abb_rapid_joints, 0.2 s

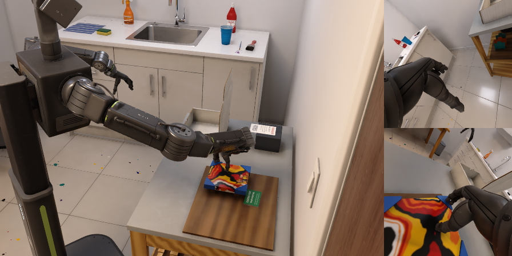R joints 58 52 -71 57 117 -72 -92, 532 -344 881, 0 1 -100, 11 99 1, 57, tips 13 5 104, 20 74 106, 5 73 105, -8 33 55, -18 33 50. L joints 30 81 -47 119 48 -51 48, 465 353 953, 0 0 -100, -100 0 0, 81, tips 13 10 103, 18 -89 104, 3 -90 105, -11 -90 102, -24 -88 86. Torso joints 782. Base. Camera -294 -1221 1763, 52 68 -51, 80 -60 2
T_ROB_R: MoveAbsJ [58.4,52.1,-71.1,57.4,116.9,-71.6,-92.1], vmax, fine, tool0;
T_ROB_R: g_MoveTo 56.5;
T_ROB_R: Set_thumb [12.7,4.7,104.4];
T_ROB_R: Set_index [19.5,74.4,105.8];
T_ROB_R: Set_middle [5.3,73.1,105.1];
T_ROB_R: Set_ring [-7.9,33.5,55.2];
T_ROB_R: Set_little [-18.2,32.6,49.9];
T_ROB_L: MoveAbsJ [29.6,80.9,-46.9,119.0,47.6,-51.2,48.0], vmax, fine, tool0;
T_ROB_L: g_MoveTo 80.6;
T_ROB_L: Set_thumb [12.7,10.4,103.3];
T_ROB_L: Set_index [17.7,-89.1,104.2];
T_ROB_L: Set_middle [3.4,-89.5,105.2];
T_ROB_L: Set_ring [-10.5,-90.1,102.1];
T_ROB_L: Set_little [-23.6,-87.9,85.7];
Set_torso [782.1];
Set_base [0.0,0.0,0.0];

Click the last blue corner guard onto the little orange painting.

T_ROB_R: MoveAbsJ [58.2,57.7,-70.3,64.1,116.4,-67.3,-83.6], vmax, fine, tool0;
T_ROB_R: g_MoveTo 72.9;
T_ROB_R: Set_thumb [12.7,0.1,104.2];
T_ROB_R: Set_index [18.2,85.8,104.3];
T_ROB_R: Set_middle [5.3,85.6,105.2];
T_ROB_R: Set_ring [-7.9,33.5,55.3];
T_ROB_R: Set_little [-18.1,32.6,50.0];
T_ROB_L: MoveAbsJ [29.5,81.4,-46.8,119.4,47.6,-51.1,48.3], vmax, fine, tool0;
Set_base [0.1,0.0,0.0];
